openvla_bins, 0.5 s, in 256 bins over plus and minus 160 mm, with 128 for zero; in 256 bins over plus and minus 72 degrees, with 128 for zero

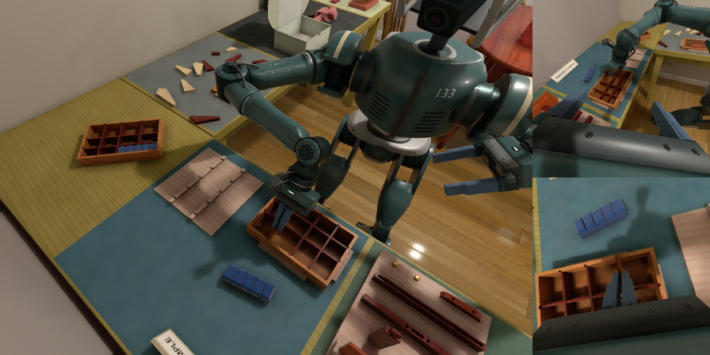R 31 117 672, -34 84 42, -79 -50 36, 4. L 350 -11 526, -87 18 46, 31 -52 79, 110. Base. Camera 655, 3 -61 -79

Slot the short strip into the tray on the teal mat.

128 131 132 128 128 128 0 128 128 128 128 128 128 255 128 128 128
